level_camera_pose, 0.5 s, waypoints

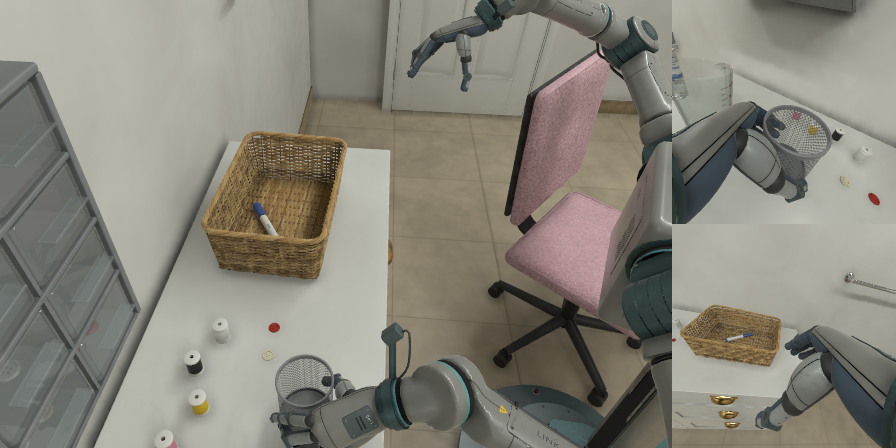R 211 483 962, -21 91 -36, -91 -4 41, 93, tips 15 -10 122, 21 104 119, 4 105 123, -12 105 119, -28 102 98. L -44 687 360, -52 64 57, 74 1 67, 76, tips 14 -1 122, 21 -94 122, 4 -89 123, -12 -88 120, -27 -89 104. Camera 1586, 0 68 73, 100 0 0
R553621491479591464409496541093t500500500i500500500m500500500r500500500l500500500 L489672340448564557574501567076t500500500i500500500m500500500r500500500l500500500

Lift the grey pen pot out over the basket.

R553620491l500499501 L489663340448564557574501567061t503476498i499510501m500506500r500501500l500499500
